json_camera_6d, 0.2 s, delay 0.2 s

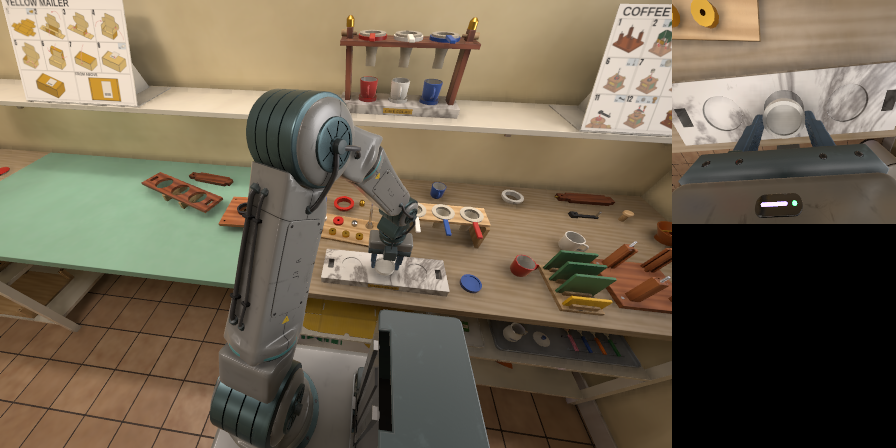R 145 118 741, 0 70 72, 99 9 -9, 57. Base. Head -83 46. Camera 1533, 0 -70 -72
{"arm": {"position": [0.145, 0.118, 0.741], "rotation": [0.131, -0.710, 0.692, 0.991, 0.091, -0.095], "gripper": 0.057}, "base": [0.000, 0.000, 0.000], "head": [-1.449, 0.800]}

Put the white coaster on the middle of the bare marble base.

{"arm": {"position": [0.146, 0.125, 0.755], "rotation": [0.131, -0.710, 0.692, 0.991, 0.091, -0.094], "gripper": 0.048}, "base": [0.000, 0.000, 0.000], "head": [-1.448, 0.800]}
